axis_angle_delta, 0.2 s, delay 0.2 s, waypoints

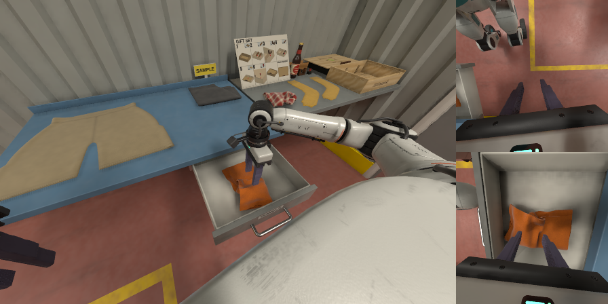R 385 -301 798, -5 1 -100, 97 -25 -5, 56. L 359 238 948, 0 0 -100, 1 100 0, 45. Base. Head -32 46. Camera 139 -42 1281, 59 -37 -72, -52 -85 0

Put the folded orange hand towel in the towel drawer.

right position: 1.5 -0.3 0.9; rotation: 0.58 -0.74 0.34 0.3
left position: -0.1 0.1 -0.1; rotation: -0.07 -0.99 0.07 0.5
base: 0.0 0.0 0.0
head: 0.1 0.0
